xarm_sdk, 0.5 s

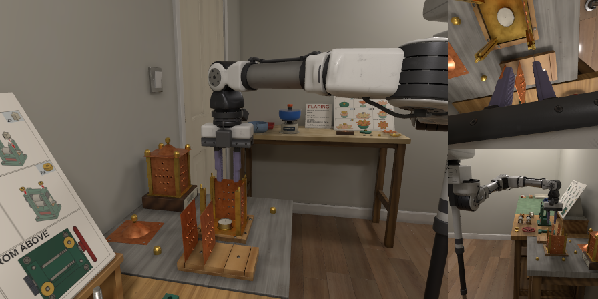R 712 156 971, 0 -1 -100, -100 0 0, 28. Base. Camera 557 794 1188, 24 -94 -23, -97 -24 -2
arm.set_servo_cartesian([711.7, 156.4, 971.2, -179.9, -0.5, -89.8])
arm.set_gripper_position(219)
base.move(0.0, 0.0, 0.0)

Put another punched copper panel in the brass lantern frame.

arm.set_servo_cartesian([733.1, 240.3, 964.1, -179.9, 0.0, -89.8])
